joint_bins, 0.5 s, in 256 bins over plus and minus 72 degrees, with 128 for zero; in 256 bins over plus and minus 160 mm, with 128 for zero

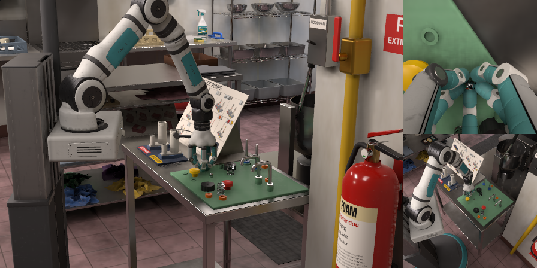R joints -35 39 114 0 27 13, 450 273 26, 0 0 -100, 93 37 0, 14, tips 0 -15 147, 15 -5 146, 9 12 147, -9 12 147, -14 -4 147. Torso joints 744. Base. Camera 297 -1760 756, 7 96 -28, 100 -7 0

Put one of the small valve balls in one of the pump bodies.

126 124 129 127 131 131 0 128 133 124 121 131 123 124 122 123 132 122 123 135 130 123 128 128 128 128
